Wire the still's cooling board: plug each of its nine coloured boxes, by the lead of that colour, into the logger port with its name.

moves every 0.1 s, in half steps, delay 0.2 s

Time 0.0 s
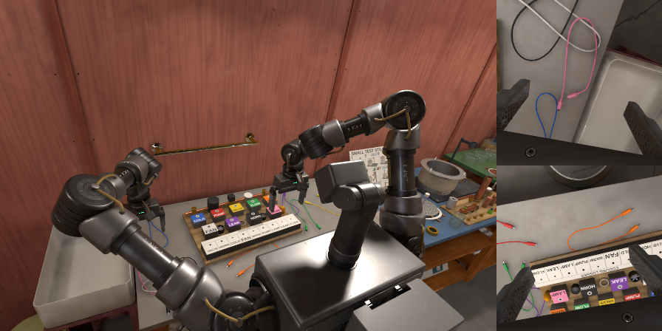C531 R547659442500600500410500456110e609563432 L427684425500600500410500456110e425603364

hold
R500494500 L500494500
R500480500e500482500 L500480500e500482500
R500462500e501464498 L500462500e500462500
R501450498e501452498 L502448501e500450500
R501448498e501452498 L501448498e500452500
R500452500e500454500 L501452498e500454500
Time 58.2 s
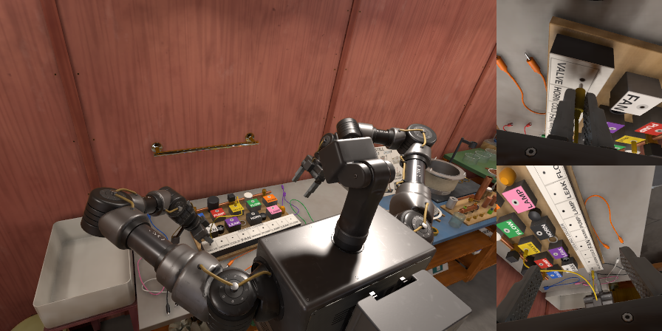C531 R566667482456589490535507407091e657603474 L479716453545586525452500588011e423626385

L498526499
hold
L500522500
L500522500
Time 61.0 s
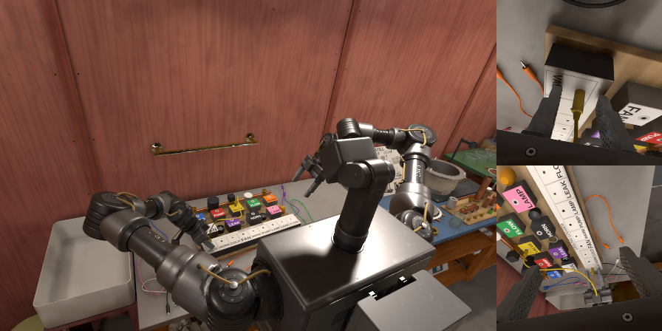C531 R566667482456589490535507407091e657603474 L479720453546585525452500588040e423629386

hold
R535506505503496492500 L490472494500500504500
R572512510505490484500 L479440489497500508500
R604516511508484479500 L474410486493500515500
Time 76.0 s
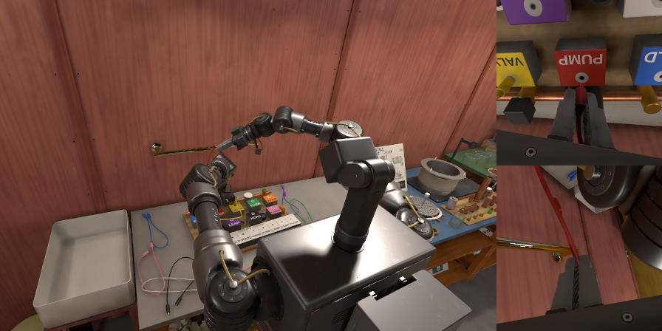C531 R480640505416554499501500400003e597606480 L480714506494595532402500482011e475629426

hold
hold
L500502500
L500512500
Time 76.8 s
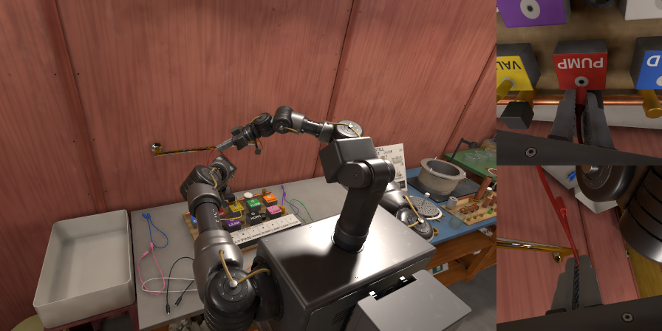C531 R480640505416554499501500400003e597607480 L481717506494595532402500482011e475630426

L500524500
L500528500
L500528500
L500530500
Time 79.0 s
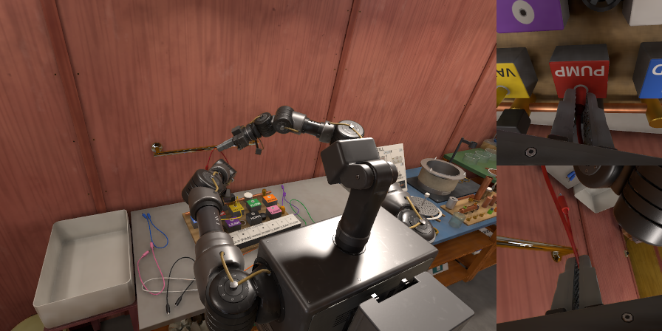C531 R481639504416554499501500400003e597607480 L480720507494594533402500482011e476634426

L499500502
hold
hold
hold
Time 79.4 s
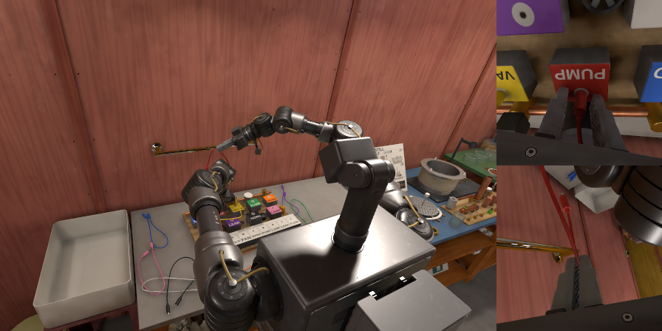C531 R480640505416554499501500400003e597607480 L481721506495595532402501481027e476634426

hold
hold
L501468491506500502519
L505434482514500504500
L504400479518504505500
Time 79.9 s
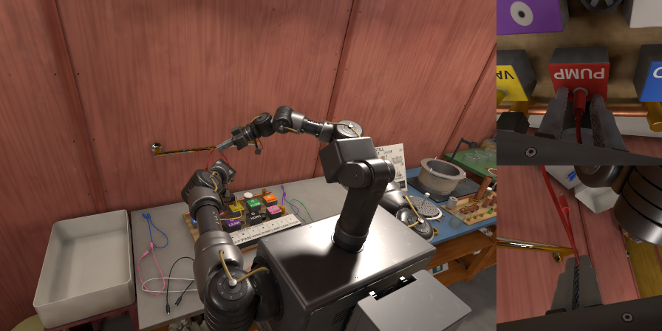C531 R480640505416554499501500400003e597606480 L480721506495595532402501481027e476634426

L504390479521506504500e438416463
L501382487521508504500e449414461
L503384488519512503500e456418458
L502390475515520502500
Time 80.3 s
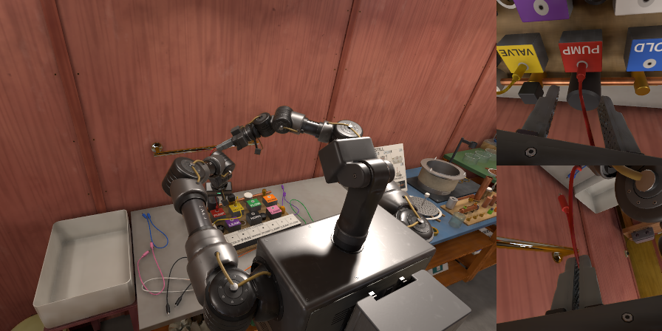C531 R480640505416554499501500400003e597607480 L481699502493589546401500485046e461617418

R503502499500498500500 L498400454510526504500
R514502490501488498500 L495414433502534504500
R530506479500476496500 L494428420496538502500
R545510474502464494500 L494438416494540501500e443450426
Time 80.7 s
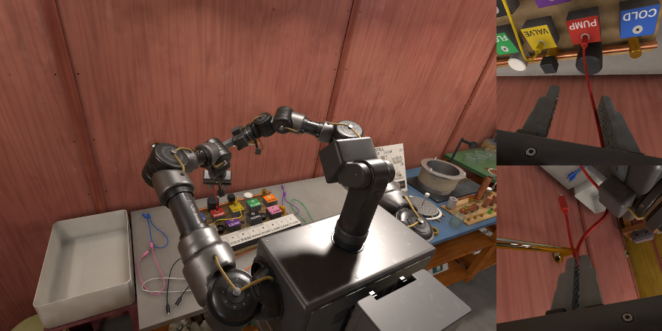C531 R481640505416554498502500400003e597607480 L481681497497585553400498498046e454606411

R553514472502458494500 L495440414493540503500
R554514470503456492500 L497442415493540503500
R554512470503456492500 L498442421493540503500
R552512469503458492500 L510452450493540503500
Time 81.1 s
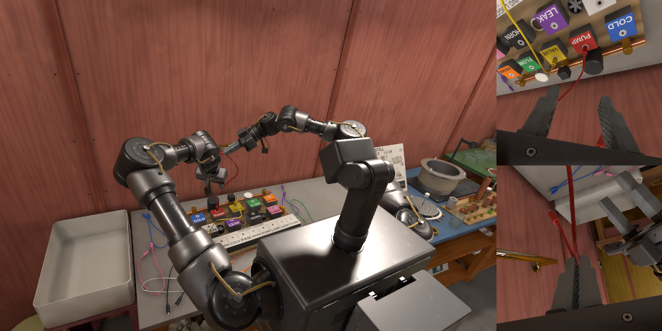C531 R489642500421557480525501403003e601606481 L480668480509586550403496524046e443596397

R550512473502460494500 L521464485493538503500
R542510479500468496500 L531482522494530501500
R532508490500476496500 L534494540494520501500
R518504495 L525502532497512501500
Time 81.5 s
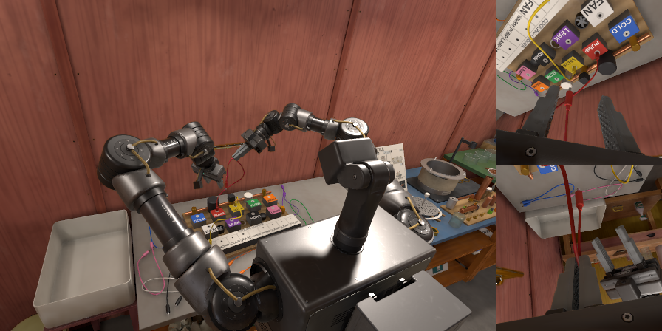C531 R499644494432561460551501414003e602604480 L482659472519588543412495548046e438590388

hold
hold
R498498496500500500500
hold
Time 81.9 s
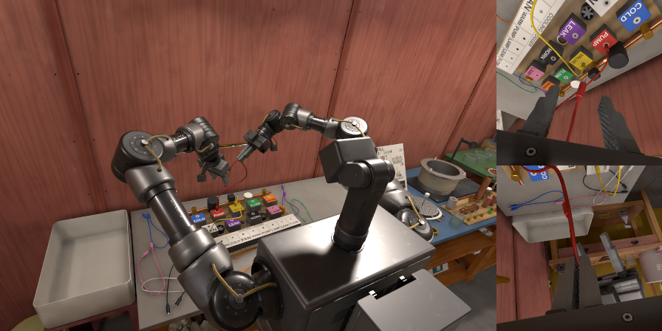C531 R502645494436562455557500418003e602603479 L486659478522589540416496554046e443590393

hold
hold
hold
R499502497
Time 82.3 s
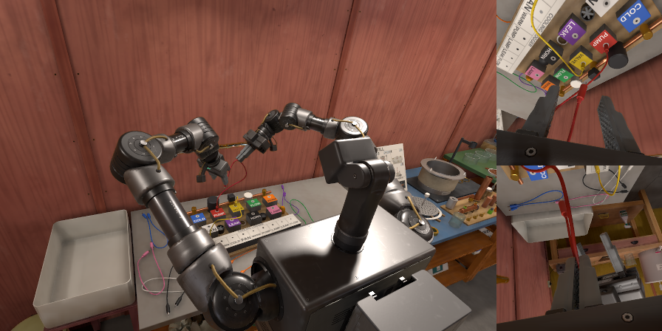C531 R502645493436562455557500418003e602603479 L486659477522589540416496554046e443590393

hold
hold
hold
R500500500 L507518519504500505500e515500517
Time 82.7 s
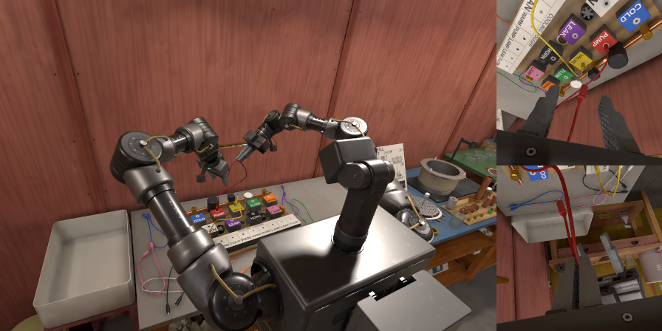C531 R502645493436562455557500418003e602603480 L486659477522589541416496554046e443590393

L513536539508500510500
L520552555512500515500
L520554558511498516500
L517546551510498514500
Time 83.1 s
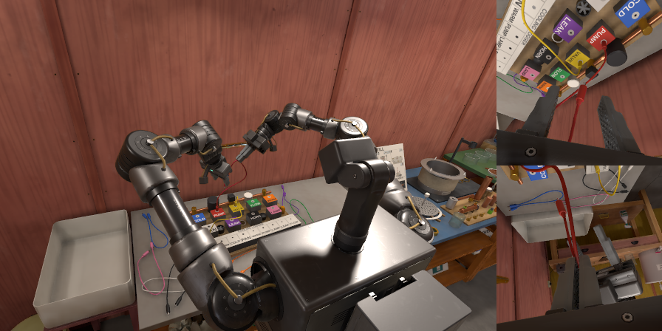C531 R502645493436563455557500418003e602603480 L488663482518588543416491554046e445591396

L512536538510500511500
L506518520
hold
L500498500
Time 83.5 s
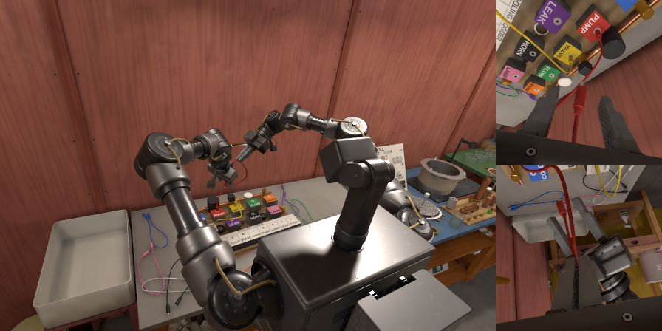C531 R502645493436562455557500418003e602603480 L491672491510586549417480553046e452596406

hold
hold
L500500500500500500460
L500500500500500500460
L500500500500500500460
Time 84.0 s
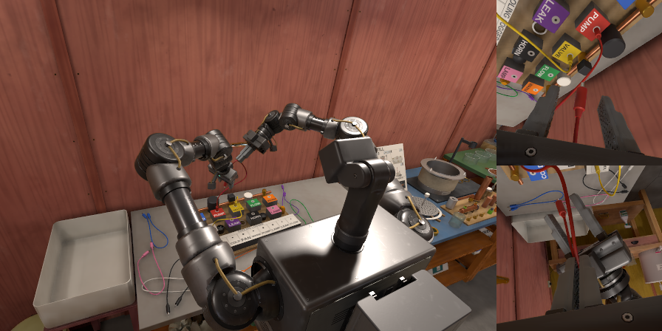C531 R502645493436562455557500418003e602603480 L491672491510586550417480553046e452596406

L501500498500500500465
hold
hold
hold
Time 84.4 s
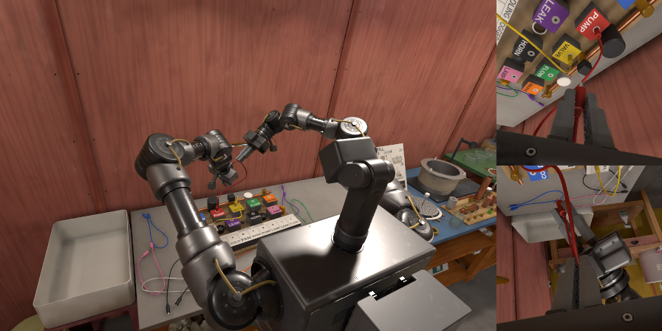C531 R502645493436562455557500418003e602603480 L491672491510586550417480553011e452597406

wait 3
R500498500500500500540
R500498500500500500540
R500500500500500500540
R500500500500500500540
R500500500500500500540
R500500500500500500540
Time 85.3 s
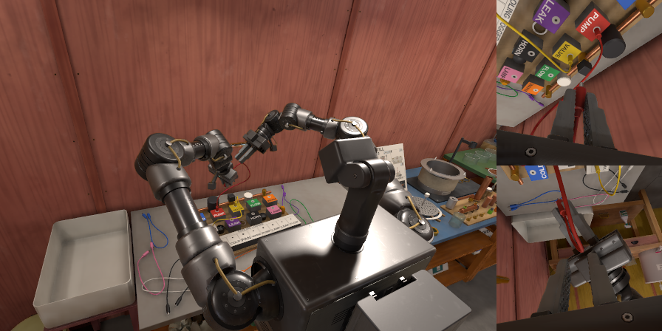C531 R502645493436562455557500418036e601603480 L491672491510586550417480552011e452597406

R501500498500500500533
hold
hold
hold
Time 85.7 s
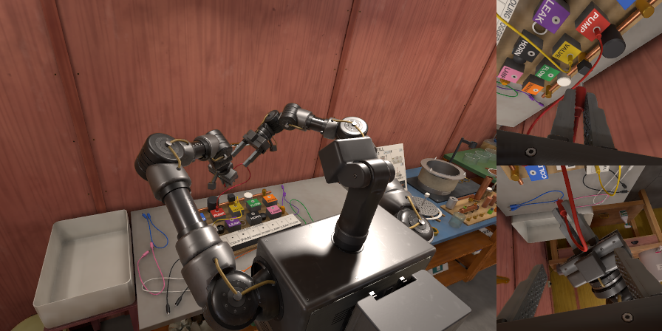C531 R502645493436562455557500418086e601603480 L491672491510586550417480552011e452597406

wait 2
R507482504
R518454513
R538432519501502498500 L519502496499500497500
R561432520502508497500 L555506487498500492500
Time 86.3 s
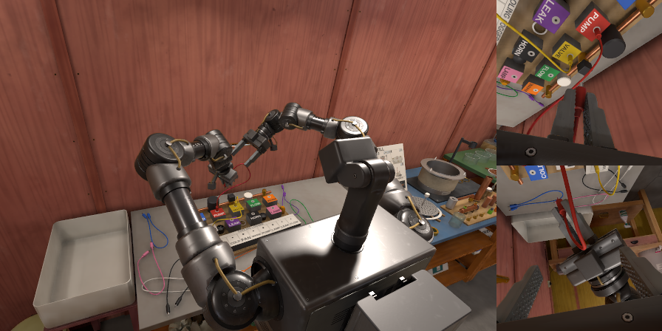C531 R503643494436562455557500418090e602603479 L491673491510586550417480553011e452597406

R581460513503516492500 L591510479497500489500e526502519
R597506507504524486500 L614514477497500486500e533504523
R606540501503528483500e621492499 L624516476496500483500e537510528
R606554496505530484500 L623518474495502482500e536516530
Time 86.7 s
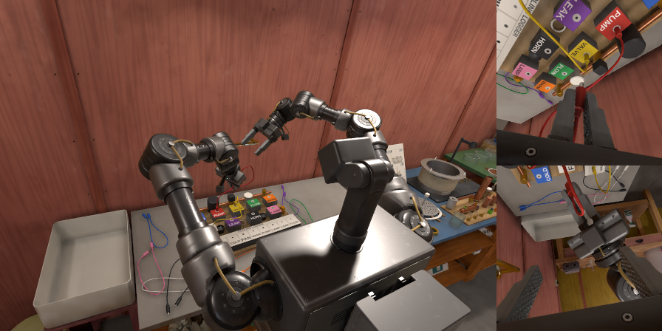C531 R515633497435565461551499414090e610595478 L502674489515586549416485553011e455597407

R603554494505530484500 L616528474496502483500e536524532
R604556492505530482500 L606546475498500485500e537536535
R606554493505530482500 L583574481499500487500e527558536
R606556496505532482500 L550598489e515574533
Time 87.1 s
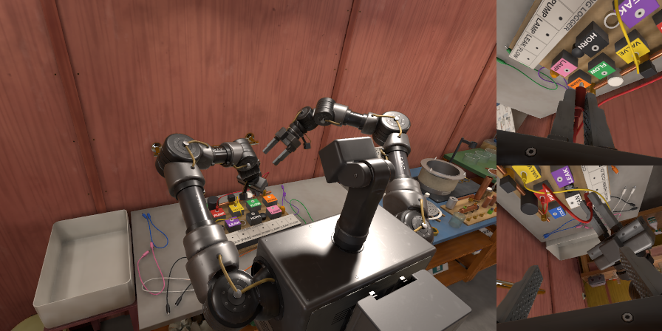C531 R535643497436573477532498405090e634595477 L526679484524585546416495553011e462600413

R606554496505532482500 L521616497e506582528
R602554496505530482500 L506618499499500497500e501586522
R591546494505526484500 L499608497e499580516
R574538495504520486500 L498586499e503560511
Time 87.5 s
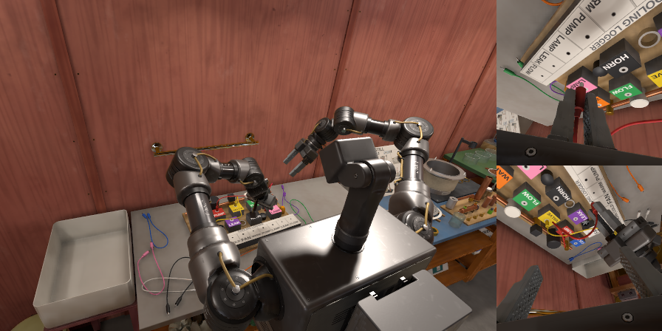C531 R556654496442581492511498401090e652597473 L535698482528584546415499553011e466613420

R548524495501512491500 L498556499e501538506
R523512498500506496500 L498528499
hold
R498500499
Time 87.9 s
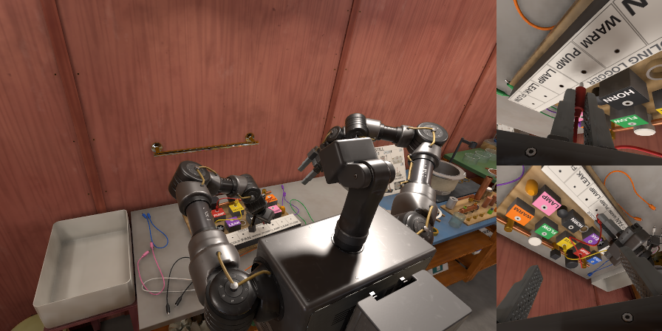C531 R569661495448585501498500400090e663599469 L535713482529584545415500553011e467625423

hold
hold
hold
hold
R498498499
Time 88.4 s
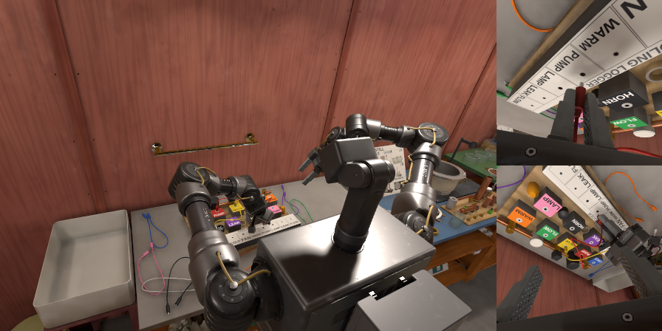C531 R569661495448585501498500400090e664600469 L535713482529584545415500553011e467626423

hold
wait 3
L500508500
L500518500499500502500
L501526498
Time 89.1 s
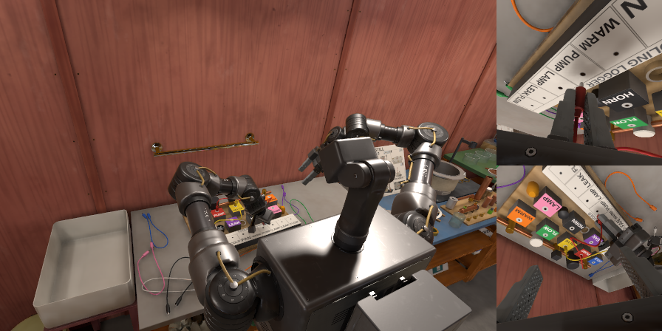C531 R569661495448585501498500400090e663599469 L535713482529584545415500553011e467626423

L501528498
L500526500
L498526499
R501502503 L500526500
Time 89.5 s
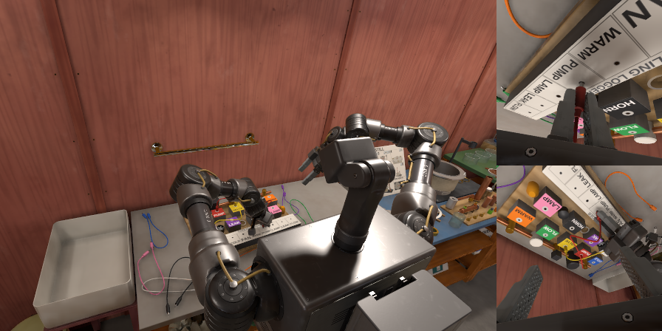C531 R569661495448585501498500400090e663599469 L535717482528585545415500553011e468629423

L500526500
L500528500
L500528500
L500530500
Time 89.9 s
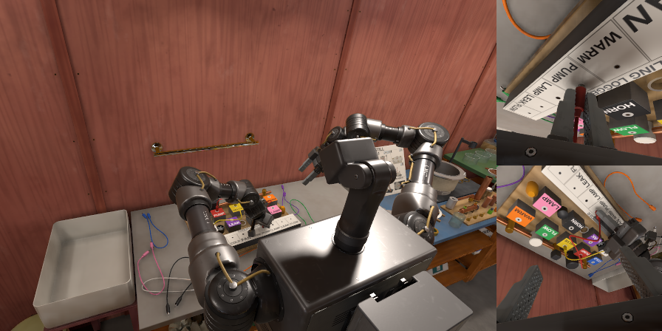C531 R569660494448585501498500400090e664599469 L535718482529584547415499553011e467630423

hold
hold
L500528500
L500532500
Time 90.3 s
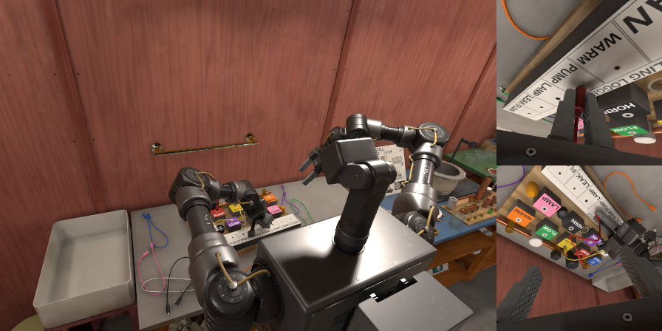C531 R569660494448585501498500400090e664599469 L535718482529584547415499553011e467631423

L500534500
L500538500
hold
L500542500
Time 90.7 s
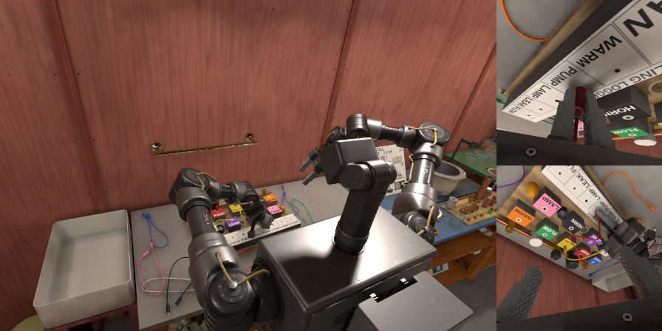C531 R569660494448585501498500400090e664599469 L535719482529584547415500553011e467631423

hold
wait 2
L500524500494500501529
L500510500
L500506500
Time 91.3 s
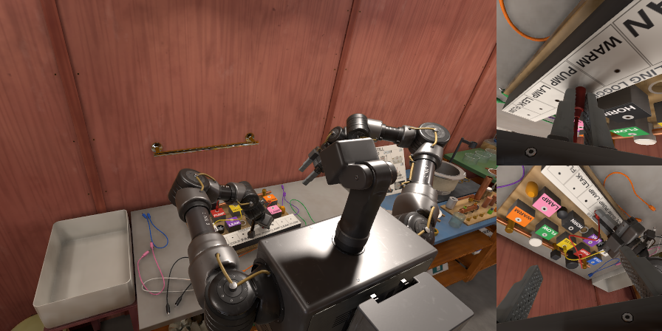C531 R569660494448585501498500400090e664599469 L535719482529583547415499553011e467632423

hold
hold
hold
hold
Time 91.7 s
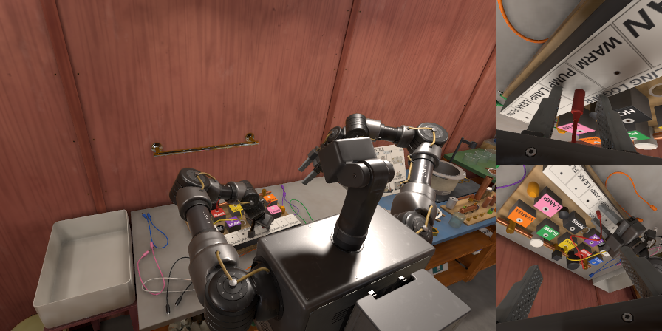C531 R569661495448585501498500400090e664600469 L535720482529585545415500553040e467632423

hold
hold
hold
hold
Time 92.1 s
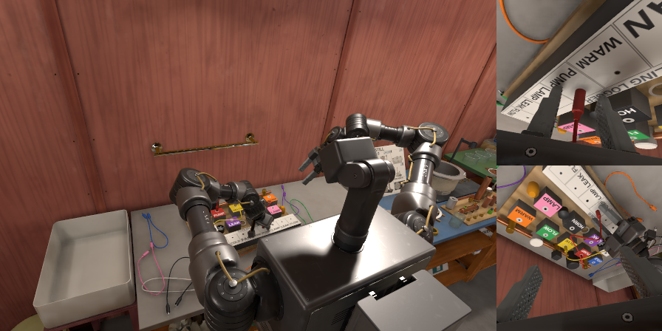C531 R569661495448585501498500400090e664599469 L535720482529585545415500553040e467632423

L493466489495500504500
L487432480491500506500e495434492
L484400476487500509500e500406488
L485392474484500511500e513398487
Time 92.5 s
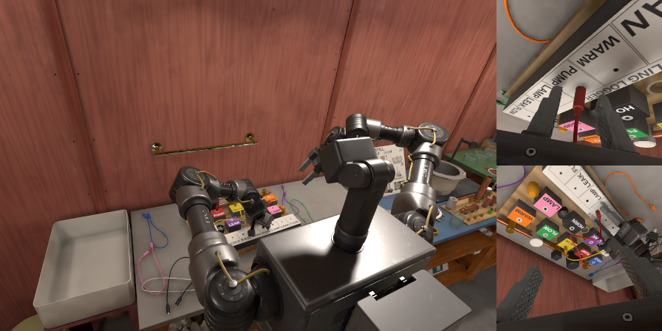C531 R569661495448585501498500400090e664599469 L534716481527586544415500553040e467630423

L489384479481500512500e524394484
L491384485480500513500e532398483
L491382487480500513500e539402480
L491386487480500513500e543412480
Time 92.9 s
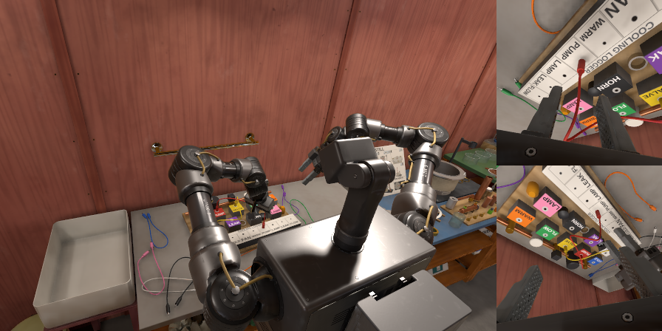C531 R569661495448585501498500400090e664599469 L531695476522591534415500553040e468611420

L493404489482500510500e541428481
L496426491486500508500
L499460494
hold
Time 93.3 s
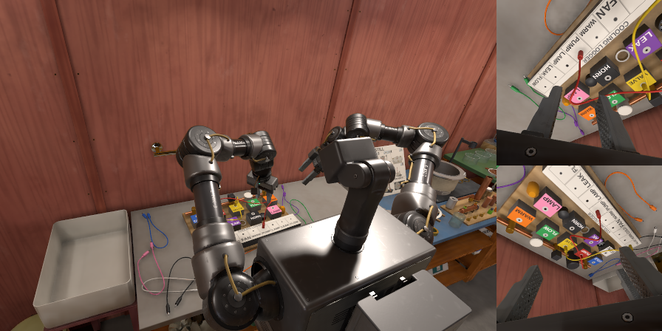C531 R569661495448585501498500400090e664599469 L530675474514596523415500553040e476594416

hold
hold
hold
hold
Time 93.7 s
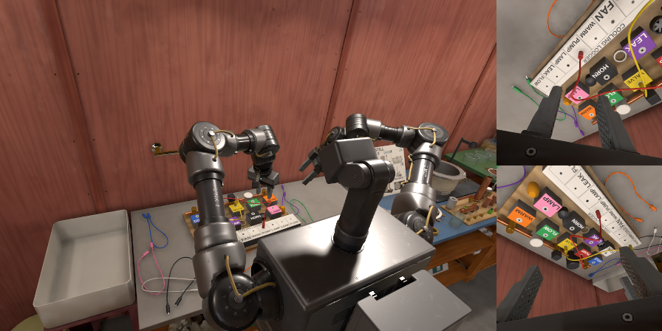C531 R569661495448585501498500400090e664600469 L530671474513597521415500553040e478591415

R484512469501492491500 L467496484503502499500
R467526436502482485500 L434490470507502497500
R451534410504472479500 L402486457509502494500
R444536398505470477500 L390486450510504492500
R444538394504468474500e398462519 L391484448510504492500e381498423
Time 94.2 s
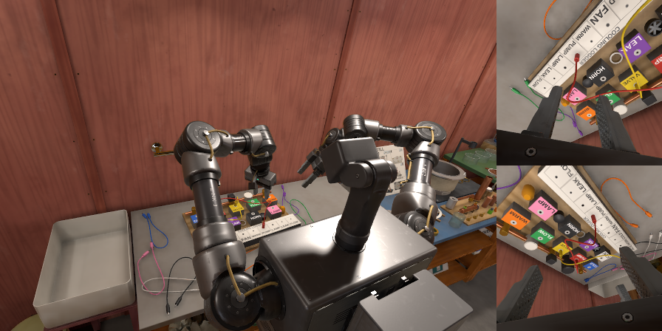C531 R567663490452588499503501400090e660598470 L525671472513597522416499554040e471590413

R451544398503470476500e386464516 L394484450510504492500e389500413
R455556406502472478500e379476516 L396484451509504494500e395504408
R460570418503474481500 L396486451509504494500e402514405
R467590439502480485500 L392486451509502494500e408518399
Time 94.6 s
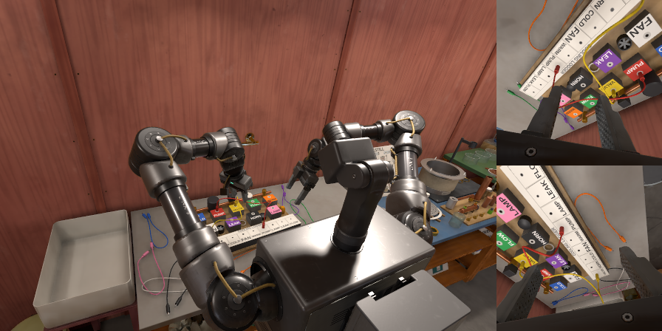C531 R556671470467594494524502403090e641591474 L504668462519594529417500556040e448590398

R480604461501488491500 L392486451510502492500e415524395
R491614477500494496500 L396484451509504494500e425524391
R495612485501496498500 L398484452510504495500e434528390
R496596491501496498500 L398484452510504495500e443530391
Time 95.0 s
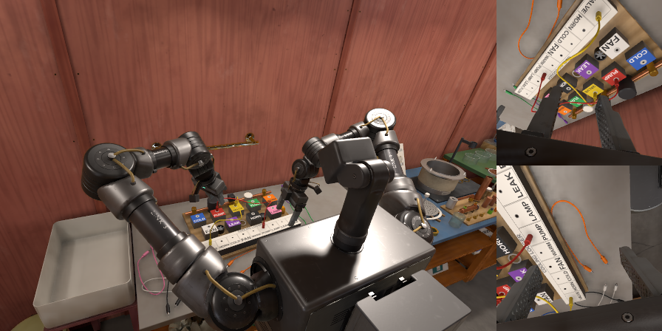C531 R550687457479597492537500407090e620595478 L483665452524591534418500557040e430593378

R497572493 L399486453509502494500e454532397
R498540496 L415488458506502494500e467528418
L435492468505502496500e478522437
R502502501 L467494484
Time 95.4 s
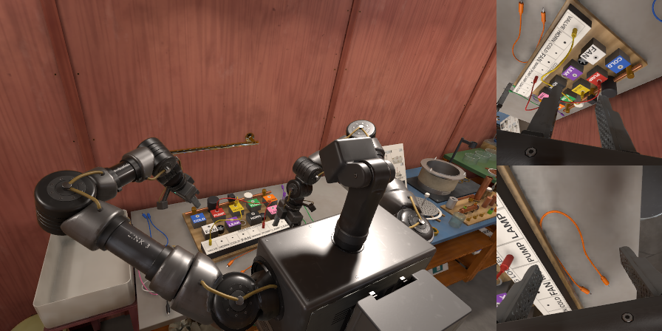C531 R549707455481598491539500408090e611609483 L460662442530587540420500560040e417601353

L489498495
L500498500500500500500
hold
hold
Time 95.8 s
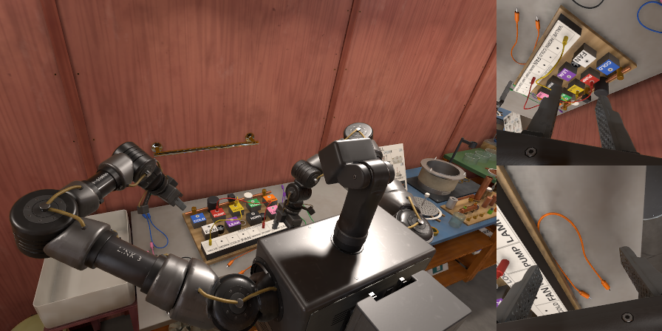C531 R549708455480598491539500408090e611609483 L454661439531585542420500561040e415602349

R480522490502502501460 L500500500
R460548482502504501460
R443572474500506500460
R438578475500506500500
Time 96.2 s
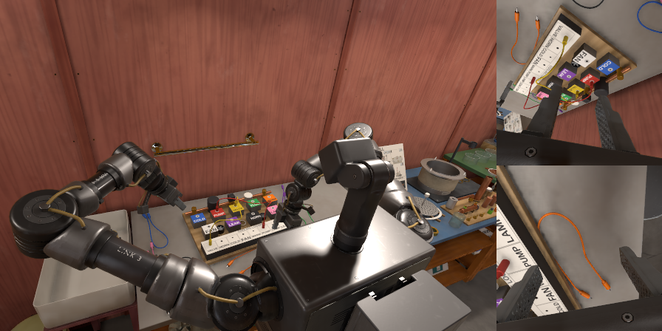C531 R548709454480598492539500408090e610610483 L454661438531585542420500561040e415602349

R450586478500504500460
R471584486502502501460e453568496
R490572494501502503468
R498552499
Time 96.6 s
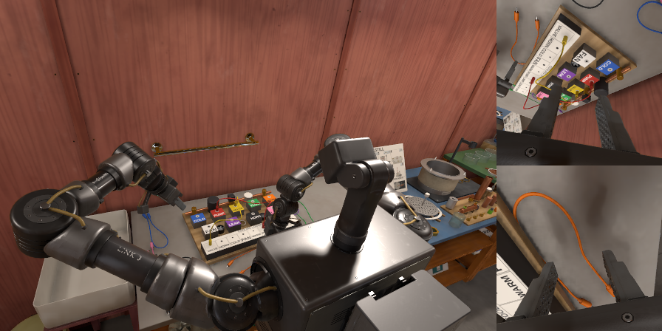C531 R537724450480598492536500407050e595623483 L454661439531585542420500560040e415602349

R500530500
R500510500500500500500
R498500499
hold
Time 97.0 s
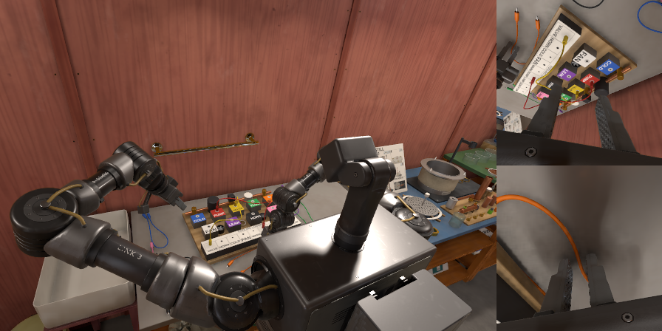C531 R535736449479598493535500406018e592633483 L454661439531585542420500561040e415602349

hold
R502500501500500500482
hold
hold
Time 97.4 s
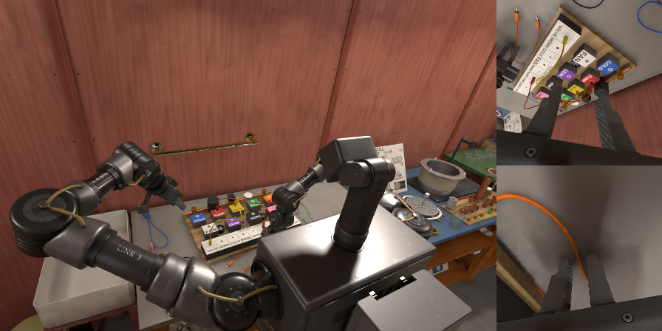C531 R535735449479598493535500406018e592633483 L454661439531585542420500561040e415602349

hold
hold
hold
R495482497 L510506511496488502540
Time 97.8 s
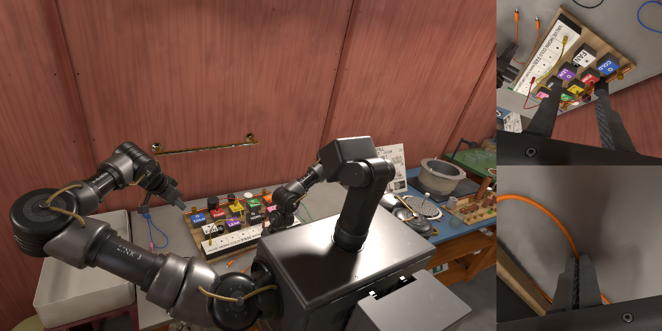C531 R535735449479598493535500406003e592633483 L454661439531585542420500560040e415602349

R490464496499500502500 L518514523493478503540
R484448495 L531520534488470504540
R481444497498500503500 L533522537486466503540
R474440493e491452492 L535520539485464505540
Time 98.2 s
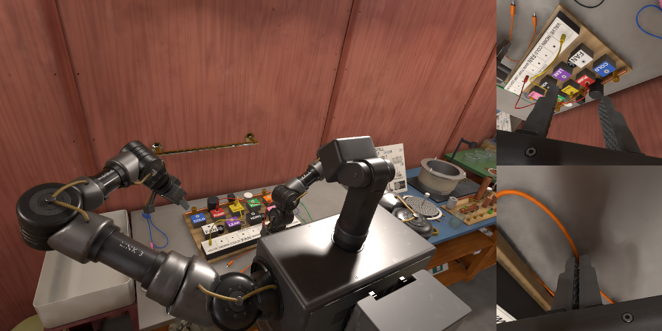C531 R534730448479597492535500406003e592629483 L457663442525587541414501550061e417600355

R468434491498500506500e489448488 L532522539487462506535
R458422488498500506500 L533522537487462506500
R452408486497500508500 L531522536488464504500
R449400484496500507500 L533522535488464504500
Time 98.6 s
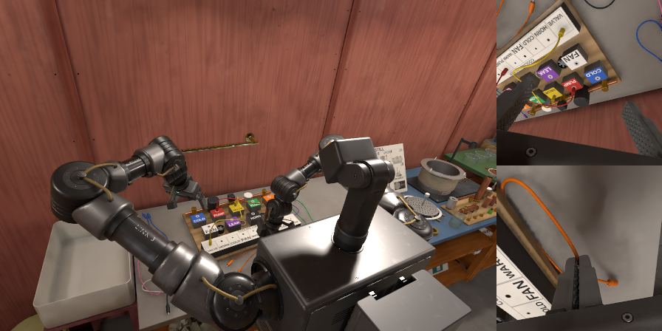C531 R528717447475597492535501406003e590619481 L463667450512592538404502527110e425596371

R444394484497500508500 L531520534488466504500
R438392482497500508500e485428472 L527516529490472505500
R435392480496500510500e484432469 L520512520491480504500
R436390478496500510500e489434469 L511506509496488502500
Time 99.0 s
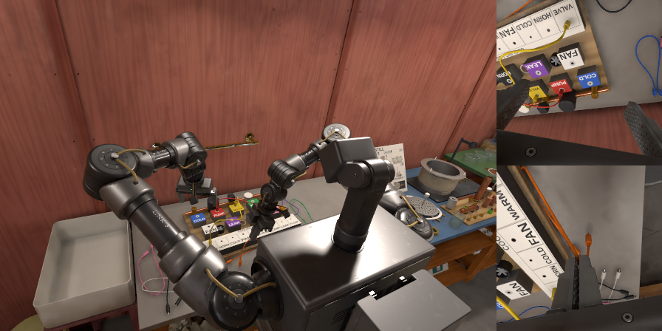C531 R519700445472595490535501406003e588610478 L469671456503595532400501507110e432594382

R437386479495500511500
R446384485495500511500
R455386488496500510500
R462388497496502510500
